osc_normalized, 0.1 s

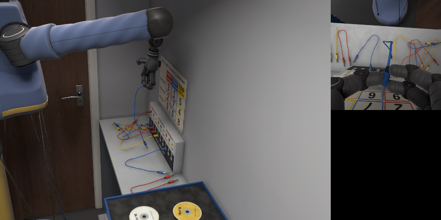R 690 -160 427, -12 2 -99, 18 98 0, 6, tips 0 -15 158, 15 14 160, -15 13 160. Base. Camera -64 -1661 1144, 45 77 -45, 88 -48 6

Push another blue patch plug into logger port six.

[0.003, -0.002, 0.112, 0.011, 0.004, 0.013, 1.00, 0.000, 0.000, 0.000, 0.000, 0.000, 0.000, 0.000, 0.000, 0.000, 0.000, 0.000, 0.000]
